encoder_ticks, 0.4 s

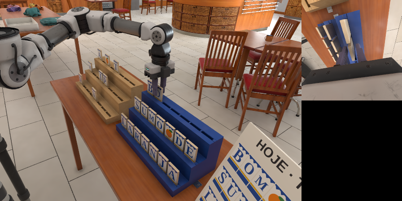R joints -37 103 89 104 77 87 23, 715 -136 191, 0 0 -100, 100 1 0, 26. Torso joints 661. Base. Camera 269 -709 592, 49 69 -52, 82 -57 2
1629,3220,3065,3230,2925,3042,2308,26,661,0,0,2048

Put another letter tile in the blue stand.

1569,3271,2987,3225,2857,3104,2351,26,661,0,0,2048
